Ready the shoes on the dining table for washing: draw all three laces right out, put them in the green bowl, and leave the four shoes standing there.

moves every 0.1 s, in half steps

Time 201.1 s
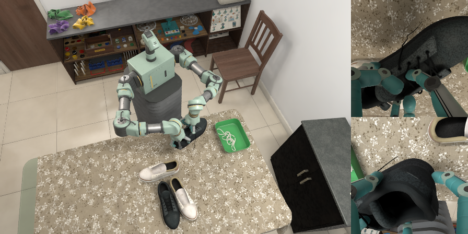C558 R499829408515598514406510533090t500443647i546522646m453522647e419766400 L516821425492599494575510565009t500500647i516491609m484490609e554782487

hold
hold
hold
L499498504488500511500
L499498502480500523500
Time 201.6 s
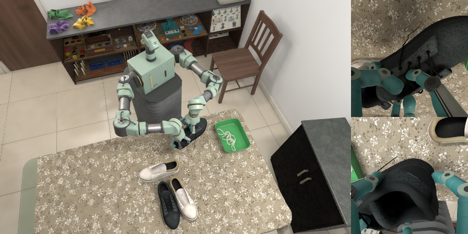C558 R499829408515598514406510533090t500443647i546522646m453522647e419766400 L516820425491599493575511565009t500500647i516491609m484490609e555782488

L501498503470500534500
L504496501466500540500
L504496501466498541500e534602545
L502496501464498541500
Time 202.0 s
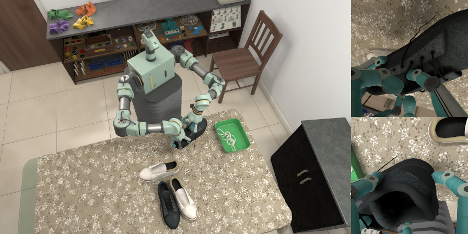C558 R499829408515598514406510533090t500443647i546522646m453522647e419766400 L515820424471593476570538561009t500500647i516491609m484490609e561794494

L500496500464498539500
L502496501464500539500
L502496501464500541500e498612544
L502498501463500543500
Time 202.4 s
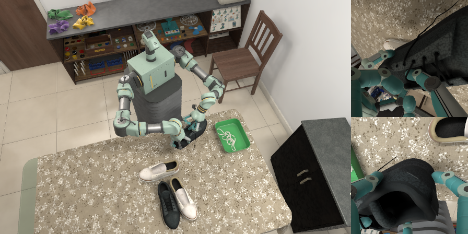C558 R499829408515598514406510533090t500443647i546522646m453522647e419766401 L515820423453579460560562552009t500500647i516491609m484490609e564810501

L502498501463498543500t500499500
L503500499463498543500
L503500499463498543500
Rt499530496i481487497 L501498498463500543500t500499499e453610535
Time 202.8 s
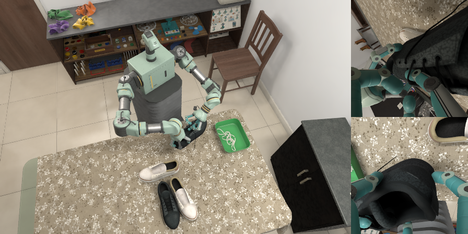C558 R499829408515598514406510533090t500443647i546522646m453522647e419766401 L515819422438558447543582538009t500500647i516491609m484490609e561827508

L499490502463500543500
L499480504463500543500
Rt499529496 L499470504463500543500
L498466506464500541500
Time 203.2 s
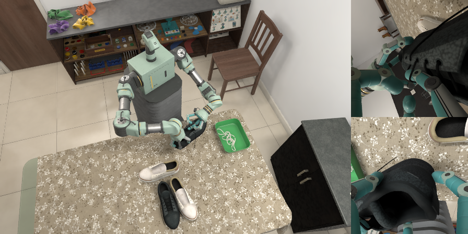C558 R499829408516598514406510533090t500443647i546522646m453523647e419766401 L514816422428532439524595521009t500500647i516491609m484490609e554841512

L494466504467500531500
L490468505472500520500
L488470505475500511500
L488472505477500507500e463522492
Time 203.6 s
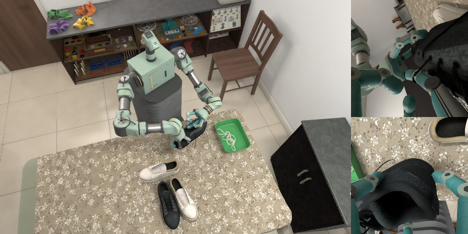C558 R499829408516598514406510533090t500443647i546522646m453523647e419766401 L513812422425516435513599509009t500500647i516491609m484490609e547848514

L488472505477500505500
Rt499528496i480487496 L486472504477500505500
L486472504478500503500
L486472504478502503500
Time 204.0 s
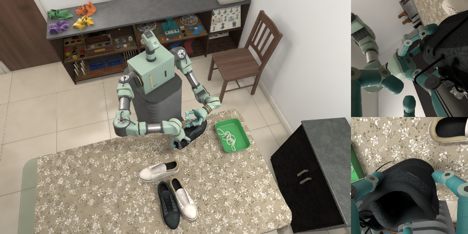C558 R499829408516598514406510533090t500443647i546522646m453523647e419766400 L511808422425505434511599496009t500500647i516491609m484490609e542851513

Rt499529496 L486472504478502503500
L488472505480502504500
L490478505484500503500
hold
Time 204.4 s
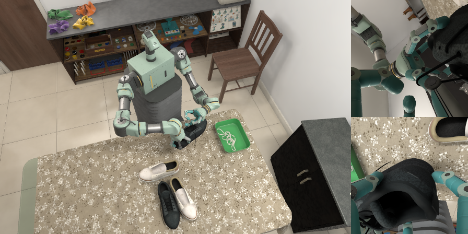C558 R499829408516598514406510533090t500443647i546522646m453523647e419766400 L509804423424497435509599486009t500500647i516491609m484490609e538852511

hold
Lt500498500
hold
hold
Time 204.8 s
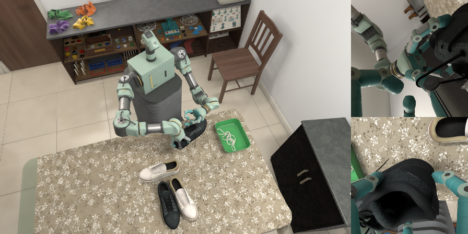C558 R499829408516598514406510533090t500443647i546522646m453523647e419766400 L509804423425496434509598485009t500499647i516491609m484490609e537853511

hold
hold
hold
Lt500500499
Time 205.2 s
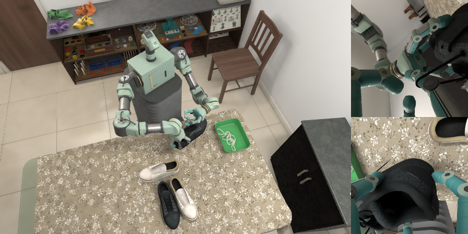C558 R499829408516598514406510533090t500443647i546522646m453523647e419766400 L509804423425496434509598485010t500499647i516491609m484490609e537853511

hold
hold
hold
hold
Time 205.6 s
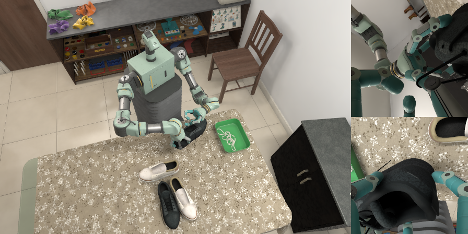C558 R499829408515598514406510533090t500443647i546522646m453523647e419766401 L509804423425496434509598485009t500499646i516491609m484490609e537853511

hold
hold
Lt500501500
hold
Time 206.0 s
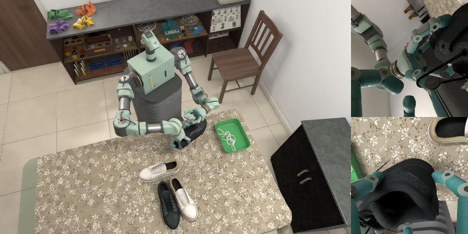C558 R499829408515598514406510533090t500443647i546522646m453523647e419766401 L509804423425496434509598485009t500500646i516491609m484490609e537853511

L498492506
L494488511
L493482515499500497500
L490478518t500499500
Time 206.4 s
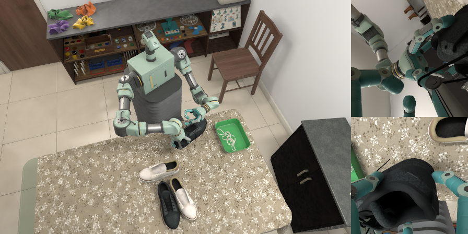C558 R499829408515598514406510533090t500443647i546522646m453523647e419766401 L509802424425497434509598485010t500501646i516491609m484490609e538853511

L489476520499500496500
L489476520t500498500
Rt499529496i479488496 L491476520499500497500
L492478518499500497500
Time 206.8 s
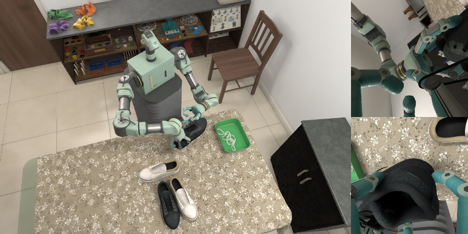C558 R499829408516598514406510533090t500443647i546523646m453523647e419766401 L507799426425498434511598484009t500501647i516491609m484490609e539852512

L490478518499500497500
L489476520499500497500t500498499
L489476520499500497500
L489476520499500497500e504492495
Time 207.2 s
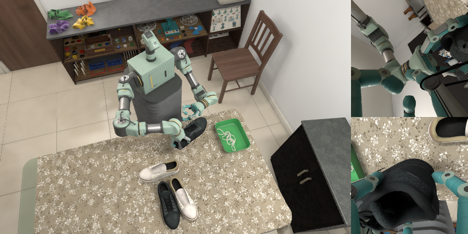C558 R499829408516598514406510533090t500443647i546523646m453523647e419766400 L506797428425498434512598484009t500501647i516491609m484490609e541851512

L489476520499500496500t500497499
L489476520
Rt499530496m530474490 L489476520499500496500
L490478518
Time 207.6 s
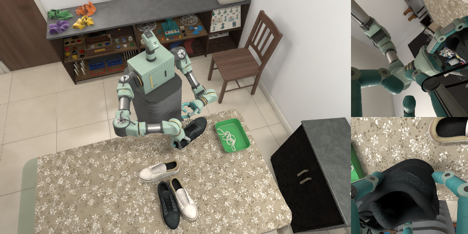C558 R499829408516598515406510533090t500443647i546523646m453523647e419766400 L504794431425499434514598483009t500500647i516491609m484490609e542850512

L492478518499498497500
Rt499529496m529474490 L491476520499498497500
L491476520499498497500
L489476520499500496500
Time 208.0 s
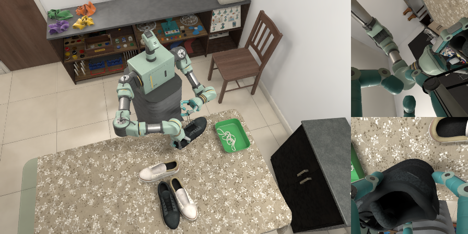C558 R499829408516598515406510533090t500443647i546523646m453523647e419766400 L503791433425500434515597482009t500500647i516491609m484490609e543849512

L489476520499500496500
L489476520
L489476520499500496500
Rt499530495 L489476520t500498498
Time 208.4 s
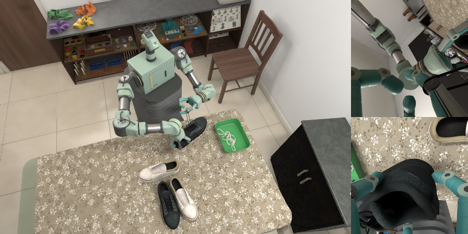C558 R499829408516598515406511533090t500443647i546523646m453523647e419766400 L502788435425501434517597482009t500500647i516491609m484490609e545847511

L489476520
Rt499529496 L489478520499500497500
Rt499527496m528475491 L492478518499498497500e507490492
L491478520499498496500t500499500e507488492
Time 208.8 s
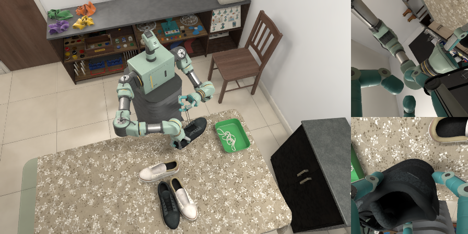C558 R499829408516598514406510533090t500444646i546523646m453523647e419766400 L500785438425501434518597481010t500499646i516491609m484490609e547846511

Rt499528496m529474490 L492478518e509486492
L489478520499500496500
L489478520t500500501
L489478520
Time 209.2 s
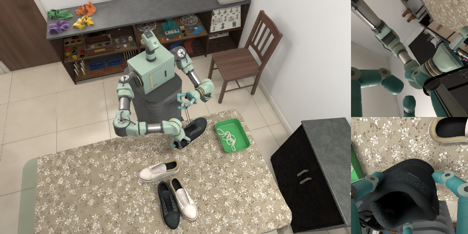C558 R499829408516598514406510533090t500444646i546523646m453523647e419766400 L499783440425502433520596481009t500499646i516491609m484490609e548844510

L490478518499500497500
Rt499527496m530474490 L492478518
L505484525507496492500t500501500
L522494536518494483500
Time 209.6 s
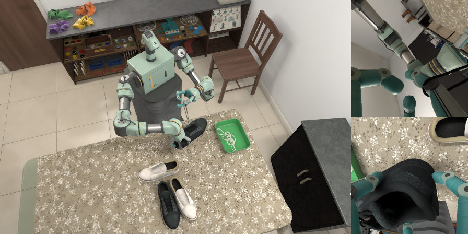C558 R499829408515598514406510533090t500444646i546523646m453523647e419766400 L498780443426505433522596482009t500500647i516491609m484490609e551841510

L540502546527490475500e597420538
Rt499528497 L552506555535490471500e610402550
L557508556538488468500e607392558
L559508557540488467500e602382562
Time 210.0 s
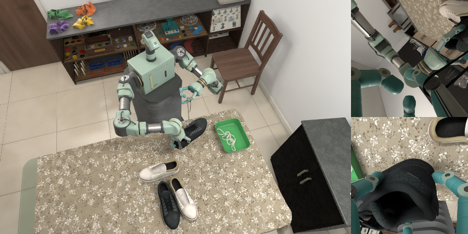C558 R499829408515598514406510533090t500443647i545523646m453522647e419766401 L506782450432527432536593500009t500500647i516491609m484490609e566828516

Rt499529496i480488496m531474489 L559510557540488467500e588380564
L557512556540488467500
L562514562540488467500
Rt499528496m530475490 L568518568540490469500
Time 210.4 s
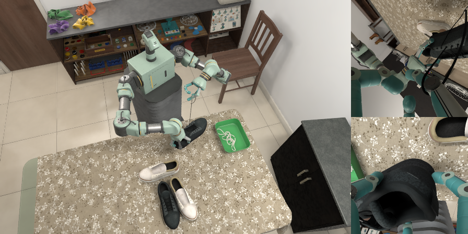C558 R499829408515598514406510533090t500443647i545523646m453522647e419766401 L515785458443551436551583521009t500500647i516491609m484490609e579810526

L581524581538490468500e550410594
Rt499529496m531474489 L591530590537492470500e541426606
L596534598535494469500e533440612
L600538602535494471500e526450616
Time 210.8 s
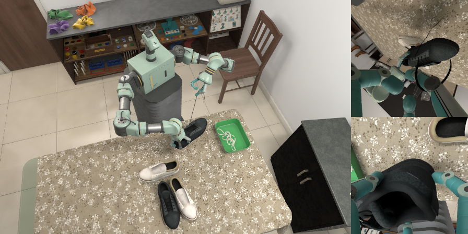C558 R499829408515598514406510533090t500443647i545523646m453522647e419766400 L529790472455570445562569538009t500500647i516491609m484490609e586798541

Rt499528496m530475490 L601540602535494471500e517452615
L601540602535494471500e510456611
Rt499529496i481487497m531474490 L601540604535494469500e504458604
L600540602535494469500e500462599
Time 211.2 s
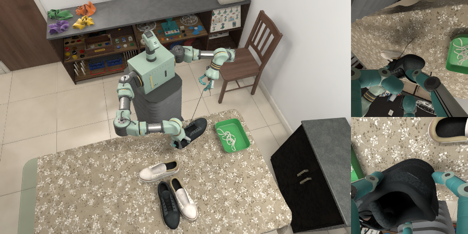C558 R499829408515598514406510533090t500443647i545523646m453522647e419766401 L543796485466583456568554549009t500500647i516491609m484490609e588791559

L584538580534494473500e498470565
Rt499528496m531474489 L563536546530496478500
L526528492524496485500
L487520437515498492500
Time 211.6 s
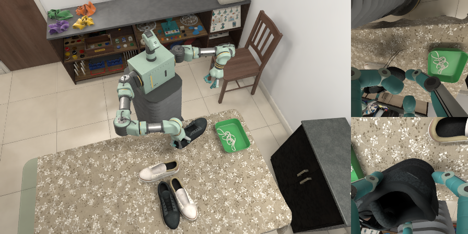C558 R499829408515598514406510533090t500443647i546522646m453522647e419766401 L554802495478592469572537558009t500500647i516491609m484490609e588787567

L458512396509500499500
L440508373505500504500
L434506365e483504343
L432506365503500505500e473510344
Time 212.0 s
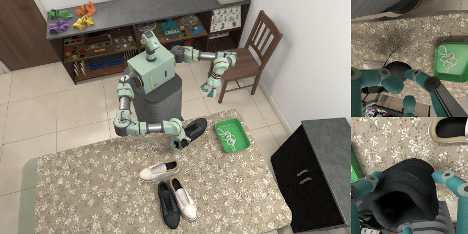C558 R499829408515598514406510533090t500443647i546522646m453522647e419766401 L547805475477594474572534560009t500500647i516491609m484490609e588786547

L432506367501500504500e463512347
L432504367501500504500e454514351
L432506365501500504500
L432506365500500506500
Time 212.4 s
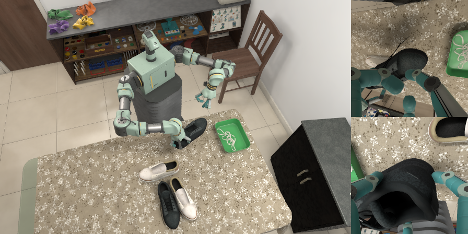C558 R499829408515598514406510533090t500443647i546522646m453522647e419766401 L537806455475593475571535560009t500500647i516491609m484490609e582787525

L434506365500500506500
L435506370500500506500
L442504387501500504500e428510393
L452504409
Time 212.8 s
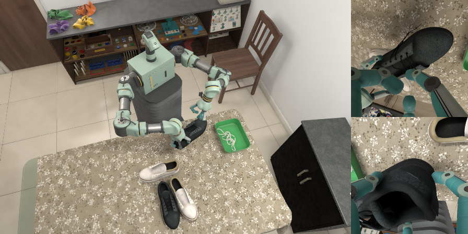C558 R499829408515598514406510533090t500443647i546522646m453522647e419766401 L528807435472593476570537561009t500500647i516491609m484490609e572787506

L467502439499500502500
hold
hold
hold
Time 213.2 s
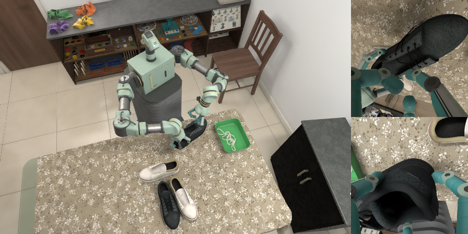C558 R499829408515598514406510533090t500443647i546522646m453522647e419766401 L525807429471593476570537561009t500500647i516491609m484490609e566788499

hold
hold
hold
L489510496507500492500
L480522489514498483500
